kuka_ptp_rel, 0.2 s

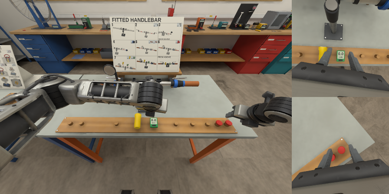R joints 38 94 -63 123 50 -55 72, 377 -437 931, 42 -20 -88, -43 -90 0, 52. L joints 74 14 -88 115 47 -95 88, 396 -29 980, 46 -8 -88, -18 -98 0, 52. Torso joints 469. Base. Head 0 46. Camera 121 0 1343, 70 0 -72, 0 -100 0

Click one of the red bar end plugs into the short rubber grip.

R: PTP_REL {A1 -0.78, A2 -0.89, A3 -0.68, A4 -0.64, A5 -1.74, A6 0.61, A7 1.00}
R: GRIP(43.8)
L: PTP_REL {A1 -0.01, A2 0.06, A3 0.02, A4 0.01, A5 0.01, A6 0.04, A7 -0.04}
